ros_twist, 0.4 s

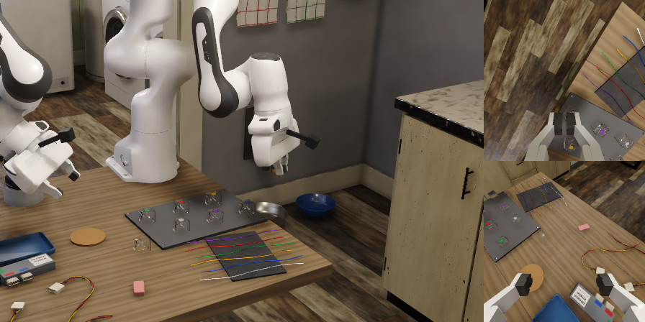R 345 -65 1072, 61 47 -64, 62 -79 1, 80. L 479 456 1020, 24 4 -97, 39 -92 5, 5. Camera 1770 -832 1823, -68 61 -40, 65 76 4

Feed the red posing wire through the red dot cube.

right_twist: {linear: {x: 0.000, y: -0.001, z: 0.000}, angular: {x: 0.00, y: 0.00, z: 0.00}}
right_gripper: {position: 0.080}
left_twist: {linear: {x: 0.042, y: -0.069, z: -0.059}, angular: {x: 0.20, y: -0.25, z: 0.63}}
left_gripper: {position: 0.007}
